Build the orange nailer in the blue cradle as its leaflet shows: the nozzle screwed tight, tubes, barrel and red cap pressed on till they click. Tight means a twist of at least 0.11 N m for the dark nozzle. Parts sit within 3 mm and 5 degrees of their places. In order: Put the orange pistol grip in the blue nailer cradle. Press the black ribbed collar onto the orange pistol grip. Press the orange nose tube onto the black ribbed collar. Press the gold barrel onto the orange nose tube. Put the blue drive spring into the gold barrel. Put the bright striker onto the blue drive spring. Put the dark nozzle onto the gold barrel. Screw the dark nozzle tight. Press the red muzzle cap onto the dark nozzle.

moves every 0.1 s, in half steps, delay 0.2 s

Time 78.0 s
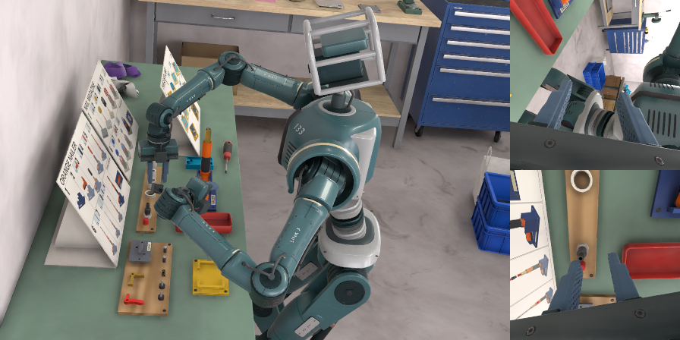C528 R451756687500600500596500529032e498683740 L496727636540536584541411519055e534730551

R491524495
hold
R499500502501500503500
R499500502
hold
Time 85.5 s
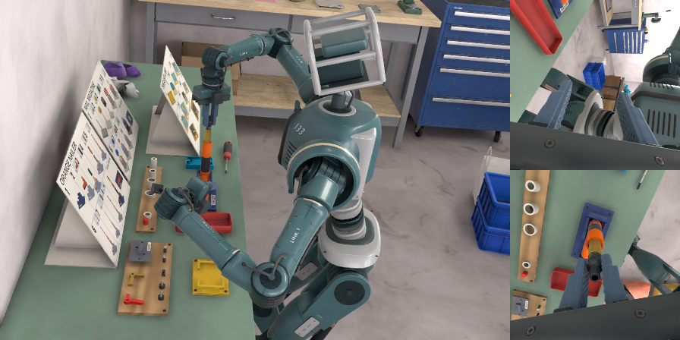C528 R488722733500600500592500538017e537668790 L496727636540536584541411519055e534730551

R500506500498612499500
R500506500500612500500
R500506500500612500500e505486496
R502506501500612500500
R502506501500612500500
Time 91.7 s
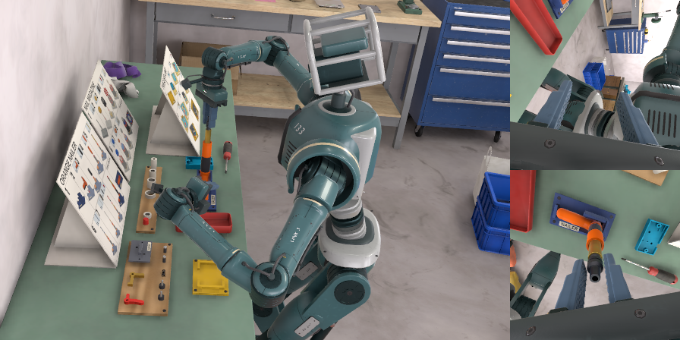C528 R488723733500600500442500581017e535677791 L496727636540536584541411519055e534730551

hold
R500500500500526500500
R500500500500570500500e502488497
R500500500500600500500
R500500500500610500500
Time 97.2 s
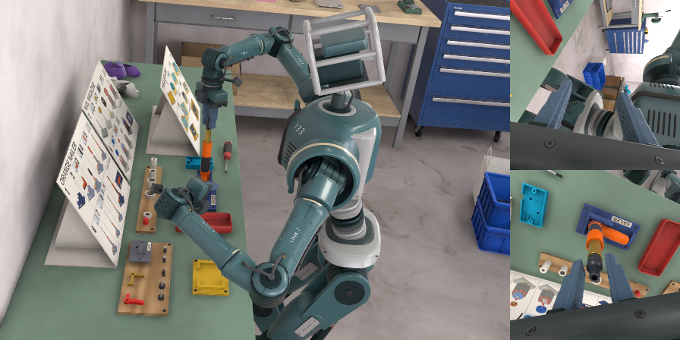C528 R488723733500600500576500435026e537670790 L496727636540536584541411519055e534730551

R500500500500388500500
R500500500500390500500e497510501
R500500500500388500500
R500500500500388500500
R500500500500388500500e497506501
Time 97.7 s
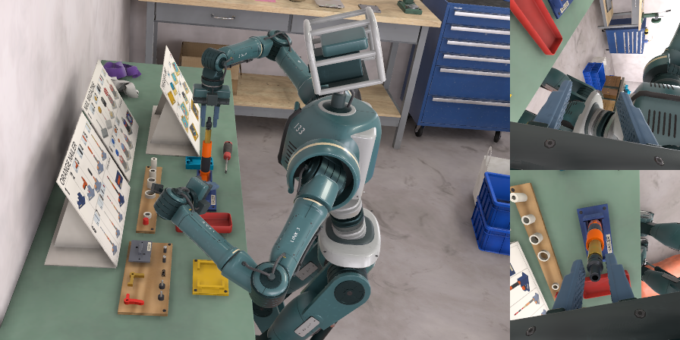C528 R488723733500600500594500533026e536672791 L496727636540536584541411519055e534730551

R500500500500390500500
R500500500500388500500
R500500500500388500500
R500500500500390500500e497508501
R500500500500390500500
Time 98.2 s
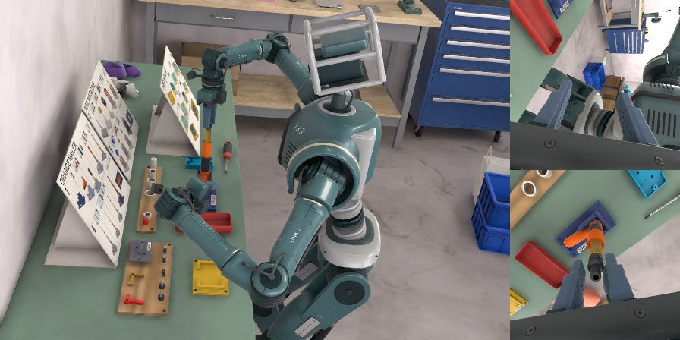C528 R488723733500600500518500598026e535676791 L496727636540536584541411519055e534730551

R500500500500396500500e497504498
R500500500500434500500
R500500500500476500500
hold
hold
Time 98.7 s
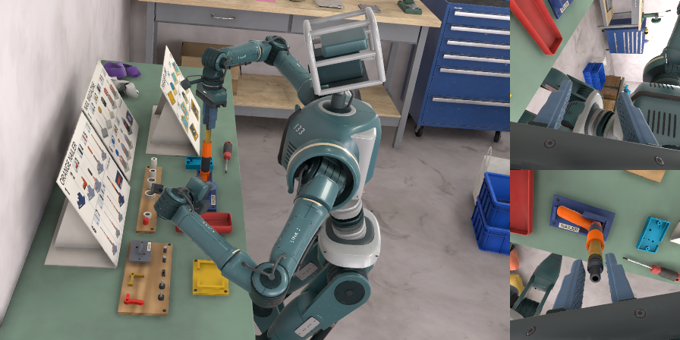C528 R488723733500600500443500582026e535676791 L496727636540536584541411519055e534730551

R500500500500500500474
hold
hold
hold
R500500500500508500500
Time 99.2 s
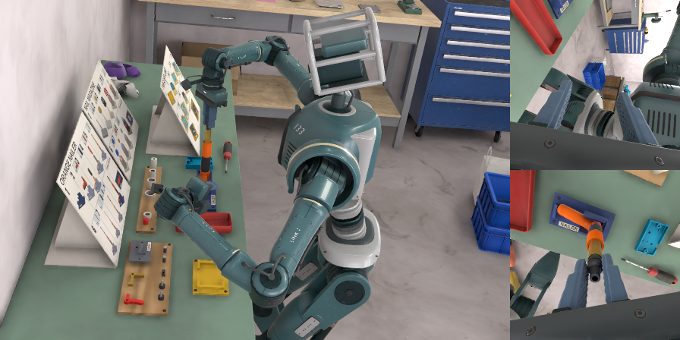C528 R488723734500600500441500581018e535677791 L496727636540536584541411519055e534730551

R500500500500548500500
R500500500500588500500
R501500498500606500500e503490499
R501500498500612500500
R500500500500612500500e504486498
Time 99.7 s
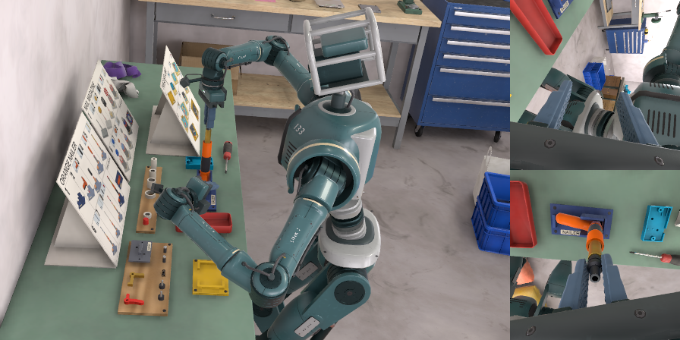C528 R488723734500600500481500598017e535676791 L496727636540536584541411519055e534730551

R500500500500610500500
R500500500500610500500
R500500500500612500500e503490499
R500500500500612500500
R501500498500612500500
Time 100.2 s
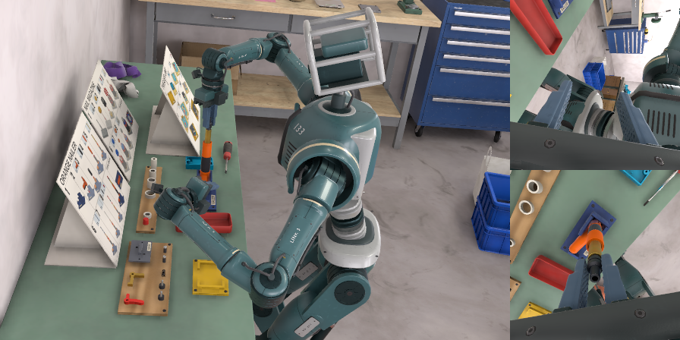C528 R488723734500600500576500566017e536673791 L496727636540536584541411519055e534730551

R500500500500612500500e504486498
R500500500500610500500
R500500500500610500500
R500500500500612500500e504488498
R500500500500612500500
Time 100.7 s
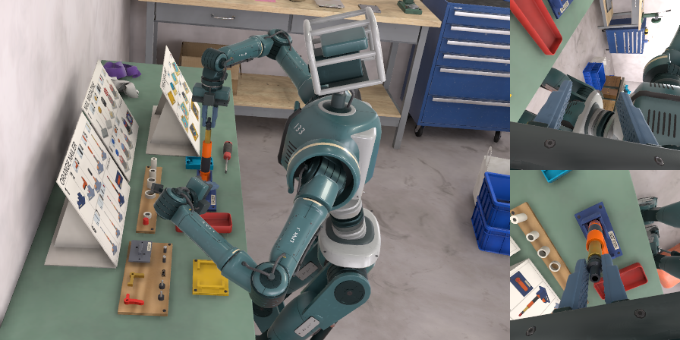C528 R488723733500600500595500468017e536670790 L496727636540536584541411519055e534730551

R500500500500612500500
R500500500500612500500e505484496
R500500500500612500500
R500500500500610500500
R500500500500610500500
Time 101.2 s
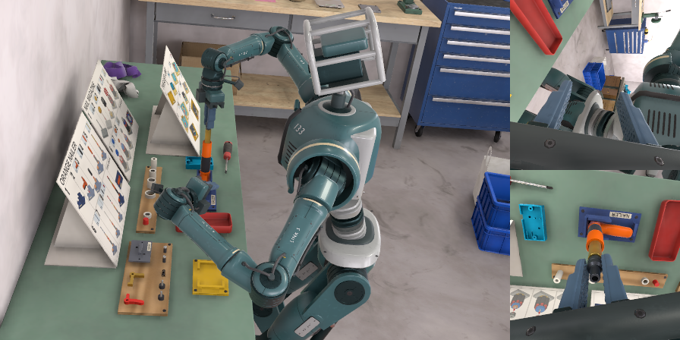C528 R488724734500600500519500402017e537666789 L496727636540536584541411519055e534730551

R500500500502612501500e503484495
R500500500502612501500
R500500500500610500500e504482493
R500500500500610500500
R500500500500612500500
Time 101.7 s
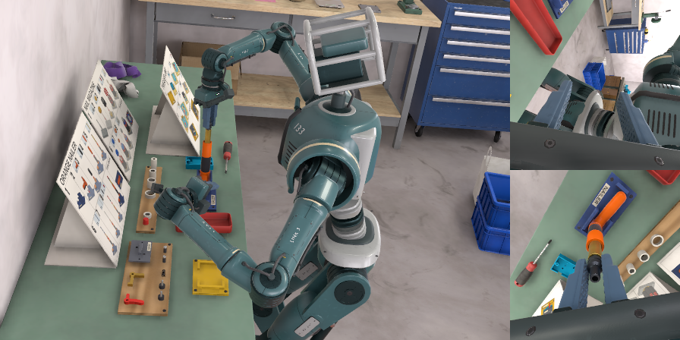C528 R488724733500600500425500434017e538663788 L496727636540536584541411519055e534730551

R500500500500612500500e504482493
R500500500500612500500
R500500500500604500500
R500500500500564500500
R500500500500522500500
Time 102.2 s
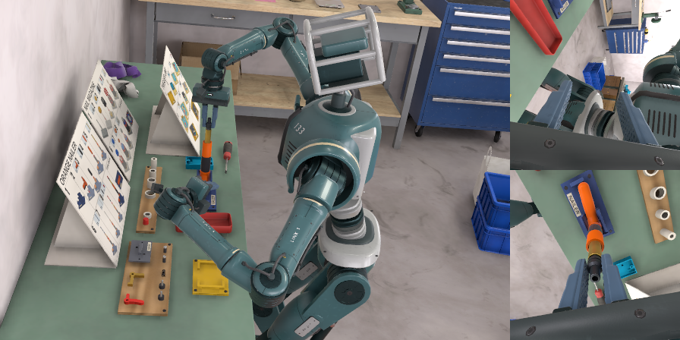C528 R488724733500600500405500531017e540659787 L496727636540536584541411519055e534730551

hold
hold
R500500500500500500510
R500500500500500500509
hold
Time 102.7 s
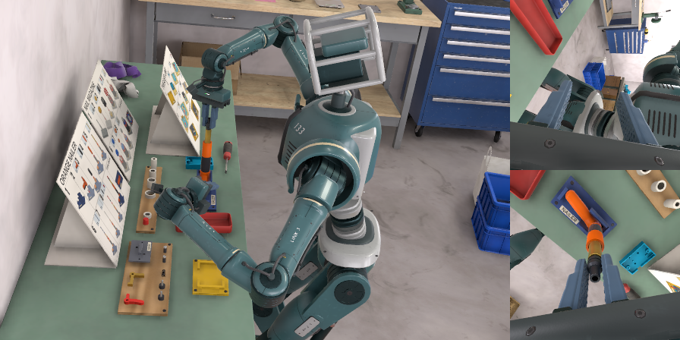C528 R488724733500600500412500548019e540658787 L496727636540536584541411519055e534730551

hold
R500500500500492500500
R500500500500454500500
R500500500500414500500e496510502
R500500500500394500500
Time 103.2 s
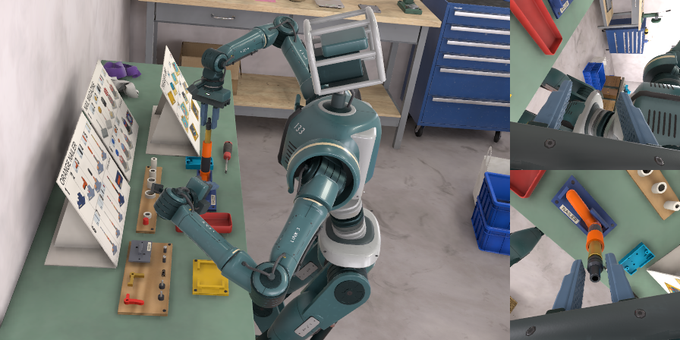C528 R488724733500600500406500535026e539659787 L496727636540536584541411519055e534730551

R500500500500388500500
R500500500500388500500
R500500500500388500500e496512502
R500500500500388500500
R500500500500388500500
